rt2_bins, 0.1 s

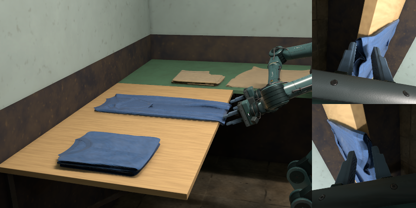R 509 -103 813, 91 -1 -42, -42 0 -91, 28. L 515 115 811, 91 2 -42, 42 0 91, 28. Base. Camera 301 1832 1489, 29 -90 -33, -95 -30 -3

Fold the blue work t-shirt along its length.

0 129 128 128 128 128 128 162 129 128 128 128 128 128 163 128 128 128
